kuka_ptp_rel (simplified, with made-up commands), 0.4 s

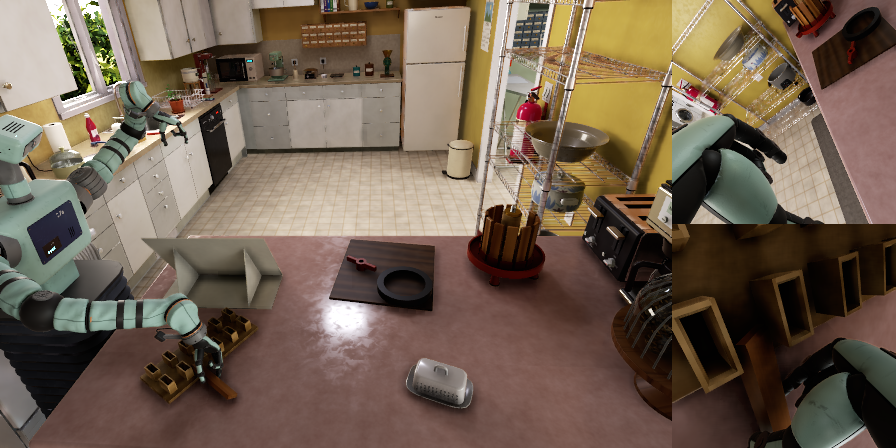R joints 75 43 -81 54 92 -66 -26, 643 -308 24, 19 -67 -72, 41 72 -56, 23, tips 12 14 104, 13 64 105, 5 37 62. L joints 103 100 -48 114 146 -134 105, 358 352 455, 0 1 -100, -96 -29 0, 39, tips 13 -4 105, 13 -75 105, 5 -36 62. Torso joints 318. Base. Camera 1082 -982 879, -10 86 -50, 99 9 -5

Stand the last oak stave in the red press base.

R: PTP_REL {A1 0.16, A2 0.32, A3 -0.09, A4 0.93, A5 -0.12, A6 -0.33, A7 0.81}
R: GRIP(21.5)
R: SET_thumb({thumb_x 0.2, thumb_y 2.8, thumb_z 0.0})
R: SET_index({index_x 0.0, index_y -1.5, index_z -0.1})
L: PTP_REL {A1 -0.03, A2 0.03, A3 0.01, A4 0.00, A5 -0.02, A6 0.04, A7 -0.05}
